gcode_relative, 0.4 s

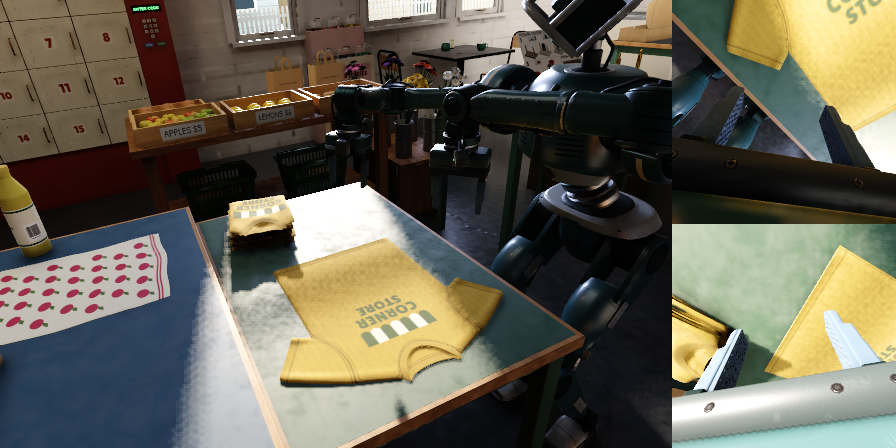R 508 -277 175, 8 3 -100, -62 79 -3, 77. L 412 40 207, 0 0 -100, 62 -78 0, 76. Base. Camera 966 688 618, -35 -81 -47, -90 43 -7

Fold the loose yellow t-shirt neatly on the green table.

T1 G91 G1 X-3.3 Y22.7 Z-27.3 A-0.8 B0.7 C14.7 S68.1
T2 G91 G1 X25.0 Y39.9 Z-37.6 A-0.2 B-0.1 C14.7 S68.4
